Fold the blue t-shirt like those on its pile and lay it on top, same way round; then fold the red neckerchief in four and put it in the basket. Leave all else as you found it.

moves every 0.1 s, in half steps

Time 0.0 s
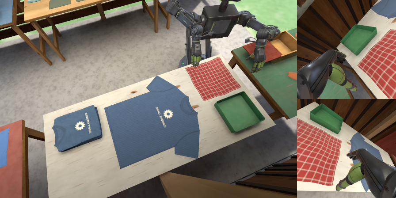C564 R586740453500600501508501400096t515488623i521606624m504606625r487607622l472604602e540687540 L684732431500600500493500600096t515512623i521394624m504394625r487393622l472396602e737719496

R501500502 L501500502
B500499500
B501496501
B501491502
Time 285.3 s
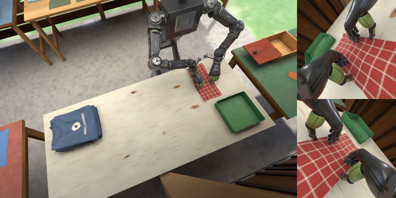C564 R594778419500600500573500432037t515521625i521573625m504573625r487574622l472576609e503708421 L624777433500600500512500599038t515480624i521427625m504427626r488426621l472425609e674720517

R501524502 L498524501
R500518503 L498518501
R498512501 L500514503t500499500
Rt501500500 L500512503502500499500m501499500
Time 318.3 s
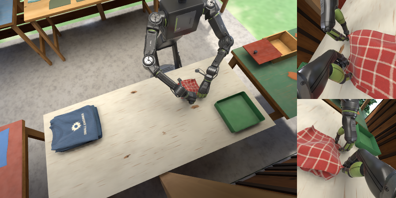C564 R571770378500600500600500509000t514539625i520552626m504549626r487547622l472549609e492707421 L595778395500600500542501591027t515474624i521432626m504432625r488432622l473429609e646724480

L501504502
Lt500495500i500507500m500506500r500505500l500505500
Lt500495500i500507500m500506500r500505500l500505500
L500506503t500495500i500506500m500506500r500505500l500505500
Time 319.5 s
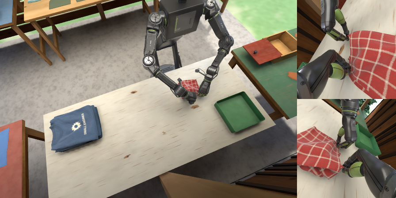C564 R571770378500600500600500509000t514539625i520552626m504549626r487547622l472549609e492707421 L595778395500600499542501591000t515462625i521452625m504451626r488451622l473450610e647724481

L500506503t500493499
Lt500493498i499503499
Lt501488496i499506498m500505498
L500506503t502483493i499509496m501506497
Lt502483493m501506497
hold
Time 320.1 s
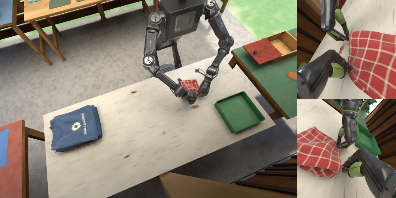C564 R571770378500600500600500509000t514539625i520552626m504549626r487547622l472549609e492707421 L595778395500600499542501591000t515459625i522453625m504451626r488453622l473451610e647724481

hold
hold
L500504503
hold
L500506503
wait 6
L500504503
hold
hold
L501488504
L501472504502498499500
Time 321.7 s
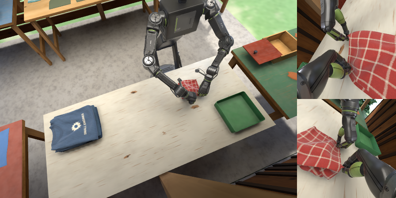C564 R571770378500600500600500509000t514539625i520552626m504549626r487547622l472549609e492707421 L595778395500600500542500591000t515459624i522452625m504451626r488453622l473451610e647723481

L505458503
L507454505500498500500
L512452505500494500500
L512452505500490500500
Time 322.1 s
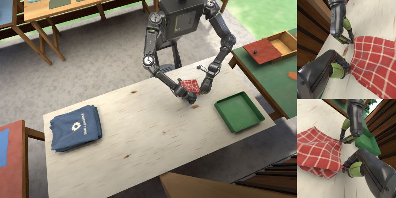C564 R571770378500600500600500509000t514539625i520552626m504549626r487547622l472549609e492707421 L596768396500600500540500592000t515459624i522452625m504451626r488453622l473451610e650720480

L515458506500490500500
L515464506501490502500
L510480505
hold
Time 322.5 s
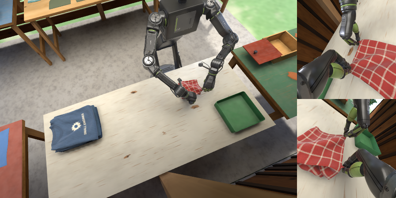C564 R571770378500600500600500509000t514539625i520552626m504549626r487547622l472549609e492707421 L599760396500600500534500594000t515459624i522452625m504451626r488453622l473451610e653717481

hold
hold
hold
R495492497499504498500 L507496502499498498500
R488484492499510498500 L514488504
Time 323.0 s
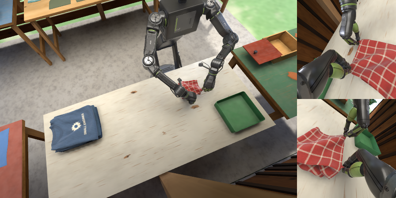C564 R571770378500600500600500508000t514539625i520552626m504549626r487547622l472549609e491706421 L600760396500600500533500594000t515459624i522452625m504451626r488453622l473451610e653717481

R478476487500514500500 L524480506500496500500
R473470484500518500500t502519493 L531476508500494500500
R469460482500524500500 L537470510500492500500
R465450483500528500500 L542462512500492500500
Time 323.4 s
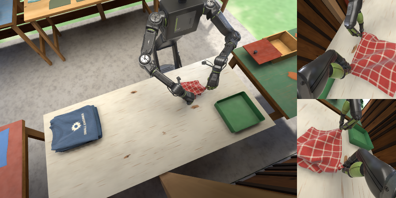C564 R565763374500600500600499494000t514539625i520552626m504549626r487547622l472549609e485703422 L606755398500600500529500596000t515459624i522452625m504451626r488453622l473451610e657715483

R471444488500530500500e462460501 L541456515497492500500e531476518
R479442491500530500500e466458503 L540454519494492500500e535476523
R490442501499528496500e464462507 L539452522493490501500
R496440511496526493500e465470508 L538450526491490502500
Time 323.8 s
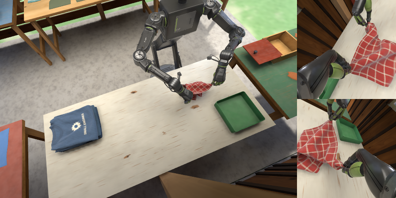C564 R560751372502600499596498472000t514539625i520552626m504549626r487547622l472549609e476694422 L615745401500600497523503597000t515459624i522452625m504451626r488453622l473451610e664710489

R498436520495524491500e461468512 L536448527491492502500
R496438527496524493500 L534448528493492501500
R496438532498524491500 L530446530493492501500
R498436535497524490500 L526444531491492502500
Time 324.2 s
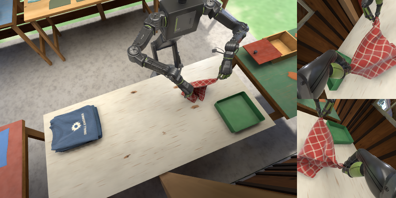C564 R560736376508600495589491455000t515539625i520552626m504549626r487547622l472549609e468688425 L623733407500600490516510598000t515459624i522452625m504452626r488453622l473451610e671706496

R495436538495524491500 L523446530491490502500
R494436539496524493500 L520446530491490502500
R494438539498524491500 L513446528491492502500
R494442539495522491500 L508446528490492501500
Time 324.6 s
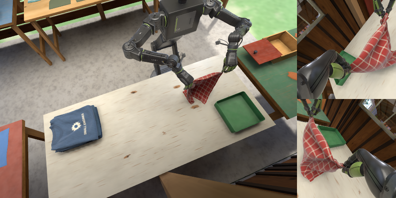C564 R559722384513599490578483440000t515539625i520552626m504549626r487547622l472549609e461683429 L627721413499599483509517598000t515459624i522452625m504452626r488453622l473451610e675703502

R493444538494516492500 L505448530490492501500
R493442538494512492500 L503448531490494501500
R490444537494512492500 L503448534490494501500
R491444539492510494500 L501448536489494499500
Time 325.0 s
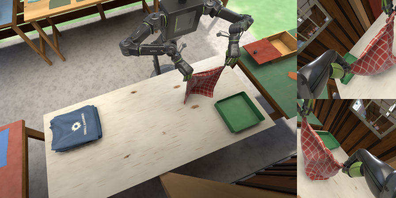C564 R558710392517597483570475433000t515539625i520552626m504549626r487547622l472549609e457680432 L628709419500597475504525597000t515459624i522452625m504452626r488453622l473451610e678699506

R491446542492510494500e483478511 L498446538489492499500e511474517
R489444543492510491500 L495446541490492501500e510472515
R488446544494512492500 L494446542490492501500
R486448546492512494500 L492448543492494499500
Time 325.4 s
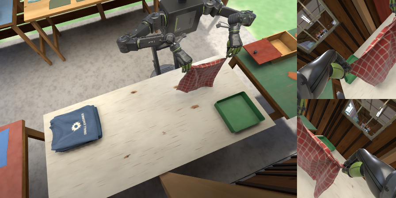C564 R555697400521595475562467429000t515539625i520552626m504549626r487547622l472549609e454676435 L627697427502594467498533594000t515459624i522452625m504452626r488453622l473451610e680694509

R488450544492510494500 L492450543492494499500
R486452543492510494500 L489452543490494501500
R488460539495508494500 L490458537492494499500
R490468532496506495500 L490466532494494500500
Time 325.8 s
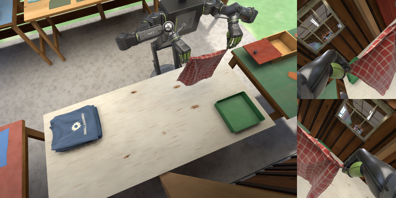C564 R553687409524592468555460427000t515539625i520552626m504549626r487547622l472549609e453672436 L625687436504592461494540592000t515459624i522452625m504452626r488453622l473451610e681689511

R491476523497506497500 L491474523494496500500
R494484518497504497500 L494482518
R498492510
hold
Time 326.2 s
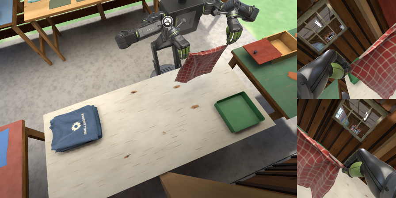C564 R552683413525590466552457426000t515539625i520552626m504549626r487547622l472549609e453670437 L624683439504591458492542590000t515459624i522452625m504452626r488453622l473451610e681687510

hold
hold
hold
hold
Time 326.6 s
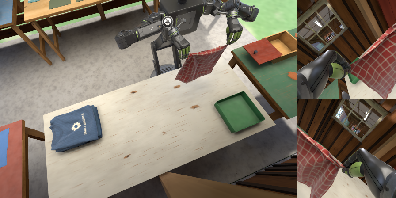C564 R552683412525591466552458426000t515539625i520552626m504549626r487547622l472549609e453670437 L624683439504591458492542591000t515459624i522452625m504452626r488453622l473451610e681687510

hold
hold
hold
hold
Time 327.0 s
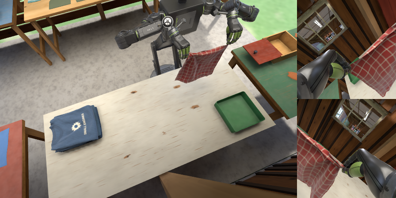C564 R552683412525591466552458426000t515539625i520552626m504549626r487547622l472549609e453670437 L624683439504591458492542591000t515459624i522452625m504452626r488453622l473451610e681687510

hold
hold
hold
hold
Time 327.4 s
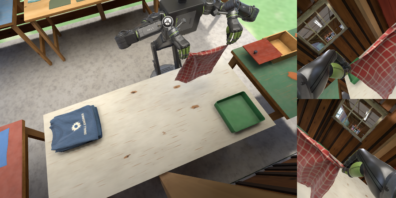C564 R552683412525591466552458426000t515539625i520552626m504549626r487547622l472549609e453670437 L624683439504591458492542591000t515459624i522452625m504452626r488453622l473451610e681687510

hold
R500502503501504502500 L500500503498500501500
R500502503504510502500 L500502503
R500502503510518502500 L500504503500502500500
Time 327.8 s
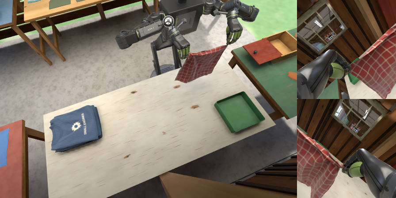C564 R552683413523591466549459423000t515539625i520552626m504549626r487547622l472549609e454669436 L624683439504591458492542590000t515459624i522452625m504452626r488453622l473451610e682687511

R501504502513522502500 L500506503500504500500
R501504502514524504500e536472480 L501506502500504500500
R501504502515526503500 L501506504500504500500
R500504500514526504500 L501504504500504500500
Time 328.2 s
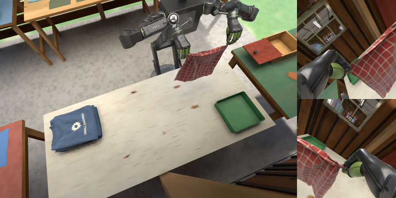C564 R551684413516595472535469412000t515539625i520552626m504548626r487547622l472549609e462664431 L624684440503591458495542591000t515459624i522452625m504452626r488453622l473451610e682688513

R500506500515526506500 L500504503500504500500
R500506503515526506500 L500506503500504500500
R500506503515526503500 L500506503498504501500
R500504500515526503500e529470497 L500504503498504501500
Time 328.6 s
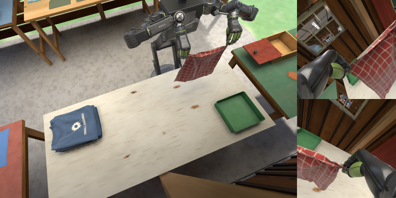C564 R551685413508598481517480404000t515539625i520552626m504548626r487547622l472549609e470660428 L624685440501591458498542591000t515459624i522452625m504452626r488453622l473451610e683689515

R500504500514526504500e524460503 L500504503499504498500
R498504501514526504500e522462505 L500506503500504500500
R498506501514524504500e521464506 L498506504500504500500
R500506500514524504500e522464508 L500504503500504500500
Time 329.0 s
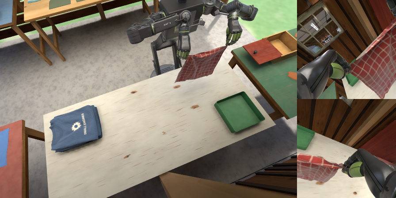C564 R551686413502600491499491400000t515539625i520552626m504548626r487547622l472549609e475652429 L624686440500591457500543590000t515459624i522452625m504452626r488453622l473451610e683689517

R500504500514524504500e521468506 L500504503500504500500
R498502501511520501500e516474507 L500504503
R498502501507514502500 L498504504500502500500
R498502501503506500500
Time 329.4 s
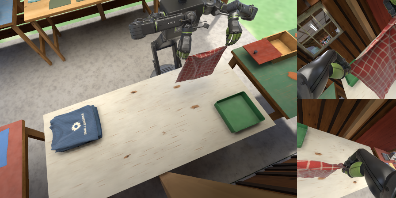C564 R551686413500600499484499401000t515539625i520552626m504548626r487547622l472549609e479646430 L624686440499591458502542591000t515459624i522452625m504452626r488453622l473451610e683690518

hold
hold
hold
hold
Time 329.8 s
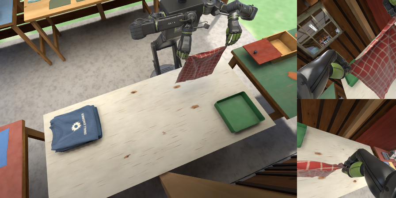C564 R551686413500600500483499401000t515539625i520552626m504548626r487547622l472549609e479646430 L624686440499591458503542591000t515459624i522452625m504452626r488453622l473451610e683690518

hold
hold
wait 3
R495504504e495492507 L500502506
R492506506e491488511 L499504508
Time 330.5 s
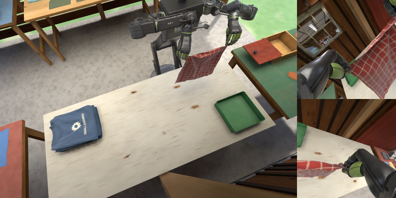C564 R551687413500600499483499401000t515539625i520552626m504548626r487547622l472549609e479646431 L624687441499591458503542591000t515459624i522452625m504451626r488453622l473451610e684690519

R491506508e489488512 L501506510
R490506506e488490510 L501506510
R490504506 L501506510
R490506506 L502504509
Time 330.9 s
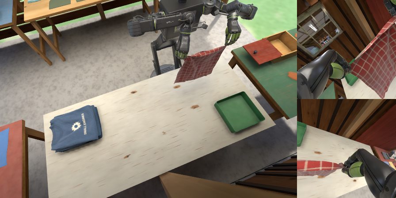C564 R549688415500600500483500401000t515539625i520552626m504548626r487547622l472549609e477644433 L624688443499591458503542591000t515459624i522452625m504451626r488453622l473451610e684690521

L502504506
L501502504
hold
hold
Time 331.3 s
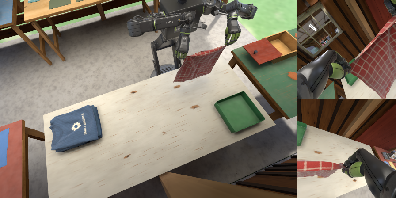C564 R549688415500600500483500401000t515539625i520552626m504548626r487547622l472549609e476644433 L624688443498591458503542591000t515458624i522452625m504451626r488453622l473451610e684690522

hold
hold
hold
R497506500 L503506500
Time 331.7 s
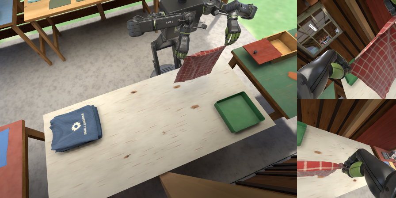C564 R549688415500600500483500401000t515539625i520552626m504548626r487547622l472549609e476644433 L624688443498591458503542591000t515458624i522452625m504451626r488453622l473451610e684690522

R499514498502500499500 L502514499503500500500
R500522497 L502522496507500499500
R500528494501502502500 L502526493509500498500
R502534487 L505532488
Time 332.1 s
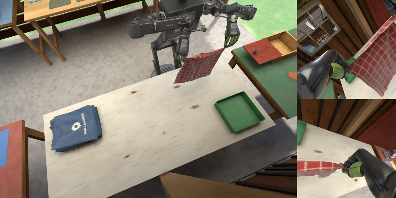C564 R549693414500600501483501401000t515539625i520552626m504548626r487547622l472549609e476646431 L625693442499592462503538592000t515458624i522452625m504451626r488453622l473451610e684692521

R504536483 L507536484
R508538478 L510538478
R508538472 L512538471
R510536465 L514538467
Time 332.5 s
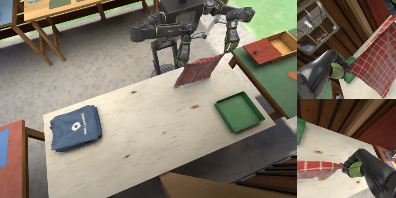C564 R551701408500600501483501401000t515539625i520552626m504548626r487547622l472549609e478650429 L627701436499593462503538592000t515458624i522452625m504451626r488453622l473451610e683696522

R512534461e509514489 L514534464
R512534461e512514490 L516534463
R512534461e514516488 L516534460
R512534461 L517534462
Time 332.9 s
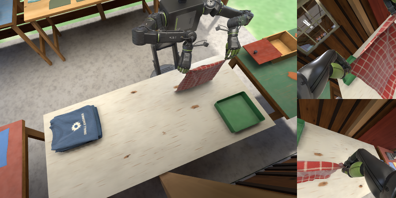C564 R554708400500600501483501401000t515539625i520552626m504548626r487547622l472549609e481653426 L630708428498593462503538592000t515458624i522452625m504451626r488453622l473451610e682700520

R512534461 L517534462
R510534463 L516534463
R510536463 L514534464e494512490
R510536465 L514536467e494510490
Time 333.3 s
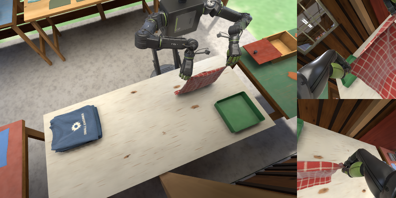C564 R557715392500600501483501401000t515539625i520552626m504548626r487547622l472549609e485657423 L633715419498593462503538592000t515458624i522452625m504451626r488453622l473451610e681704517

R510534465 L516536466
R510534465 L516534466
R509534464 L516534466
R509534464 L516534466
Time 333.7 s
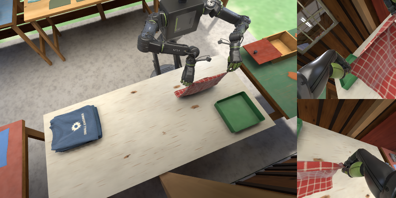C564 R560723384500600501483501401000t515539625i520552626m504548626r487547622l472549609e488662421 L636722411498593462503538592000t515458624i522452625m504451626r488453622l473451610e679707515

R509536464 L516534466500498497500
R512534464e522516492 L516534466
R512536464e525516492 L516536466
R509534464e520518493 L517534467
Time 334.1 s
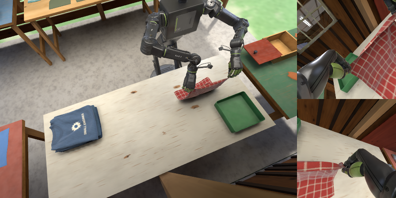C564 R563730376500600501483501401000t515539625i520552626m504548626r487547622l472549609e493665419 L639729404499593462503538593000t515458624i522452625m504451626r488453622l473451610e677710511

R509534464 L516534466
R509534464 L516534466
R509534464 L516534466
R509534464 L517532467
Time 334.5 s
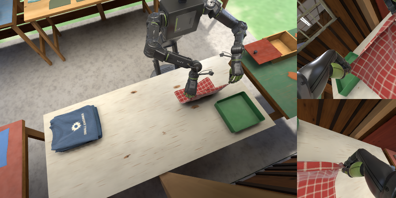C564 R566737368500600501483501401000t515539625i520552626m504548626r487547622l472549609e498670418 L641736396499593462503538593000t515458624i522452625m504451626r488453622l473451610e674713506

R508530467 L515530469
R505526472 L514524473
R503522476 L512520480
R501516483 L508514485
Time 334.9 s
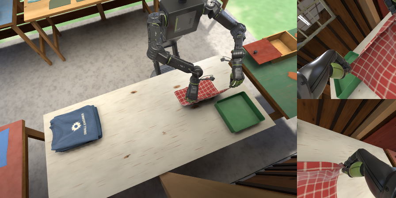C564 R568742363500600501483501401000t515539625i520552626m504548626r487547622l472549609e503675417 L643741390499593462503538593000t515458624i522452625m504451626r488453622l473451610e671715503

R501510489 L507512489
R498506494 L506506495
R496504498
hold
hold
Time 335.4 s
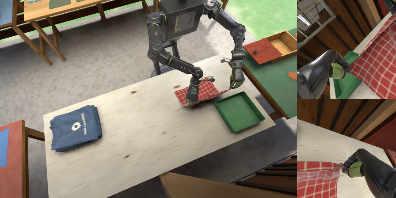C564 R569743362500600501483501401000t515539625i520552626m504548626r487547622l472549609e504676417 L644742389499593462503538592000t515458624i522452625m504451626r488453622l473451610e670715502

R492502506 L499502508
R486502514 L494502518
R481502524e480492501 L488502529502500499500
R476504531e477492501 L483504535503500500500
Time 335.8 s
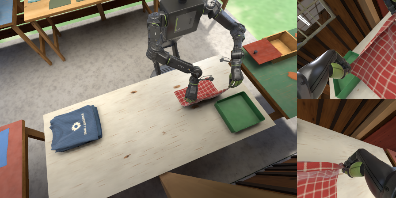C564 R567743364500600501483501401000t515539625i520552626m504548626r487547622l472549609e501675417 L642742392499593462503538593000t515458624i522452625m504451626r488453622l473451610e671716504

R474508535e469494503 L480508541503500500500
R473510536e473496502 L476510543
R473514536498502501500 L476512543504498499500
R474514538 L478514542
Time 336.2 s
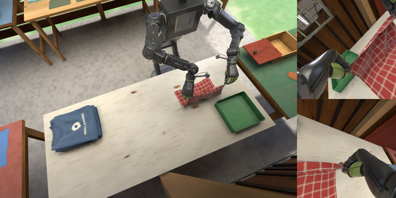C564 R562745372500600500483500401000t515539625i520552626m504548626r487547622l472549609e495674418 L637744401499593464503536593000t515458624i522452625m504451626r488453622l473451610e673718509

R476518536 L480516541504500499500
R476520533503500500500 L478518539e507502520
R476524531504500499500 L480522538503500500500
R478530529504502499500 L480526538503500500500
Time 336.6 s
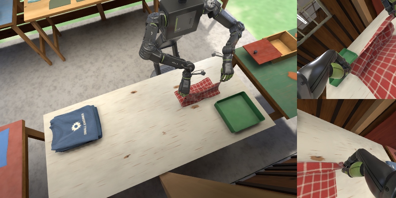C564 R558749379501600501483501401000t515539625i520552626m504548626r487547622l472549609e490675418 L632748409499594466503534594000t515458624i522452625m504451626r488453622l473451610e674719513

R479534531504502499500 L480532538504500499500
R479534528506500500500 L482536534
R481534527e488510502 L483538533504500499500
R482534525503500500500e488510502 L483538533506500500500
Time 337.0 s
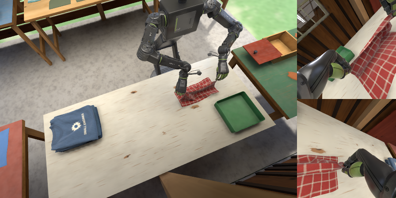C564 R554756385501600505483505402000t515539625i520552626m504548626r487547622l472549609e487678419 L628755416499595468503532595000t515458624i522452625m504451626r488453622l473451610e673723518

R484536527504500499500e488512502 L486538533506500500500
R482538525 L485538531504498499500
R485536523503502500500 L486536527504498499500
R487532519503502500500 L487534524504500499500
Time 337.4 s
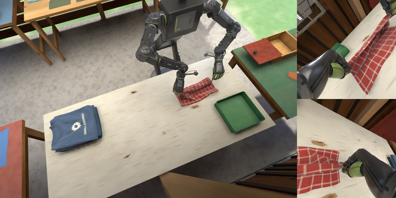C564 R551763390501600507483507402000t515539625i520552626m504548626r487547622l472549609e485681419 L624763422499596472503528596000t515458624i522452625m504451626r488453622l473451610e672726521

R489526515 L493526519504500499500
R492518509 L494520515
R495510507
hold
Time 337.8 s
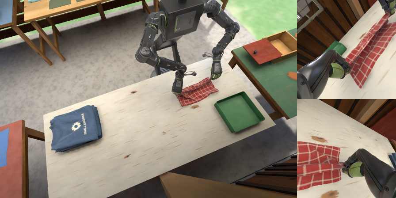C564 R550767393502600508482508402000t515539625i520552626m504548626r487547622l472549609e484683419 L623767425499596474503526596000t515458624i522452625m504451626r488453622l473451610e671727523

R497502500500500500500
hold
R497500500
R499492498 L503494497
